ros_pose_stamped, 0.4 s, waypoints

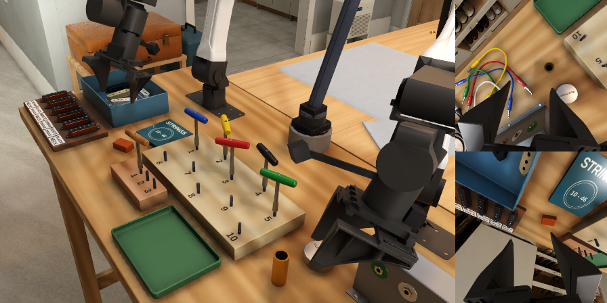R 336 -295 117, 43 1 -90, -56 79 -26, 71. L 334 307 112, 42 -10 -90, -75 -59 -29, 75. Camera 696 558 541, -52 -65 -55, -79 62 1
right_pose: {position: {x: 0.3363, y: -0.2945, z: 0.1166}, orientation: {x: -0.319, y: 0.921, z: -0.068, w: 0.211}}
right_gripper: {position: 0.0710}
left_pose: {position: {x: 0.3342, y: 0.3073, z: 0.1116}, orientation: {x: -0.865, y: 0.449, z: -0.216, w: 0.054}}
left_gripper: {position: 0.0750}

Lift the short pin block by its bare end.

right_pose: {position: {x: 0.3482, y: -0.2731, z: 0.1102}, orientation: {x: -0.129, y: 0.980, z: -0.022, w: 0.152}}
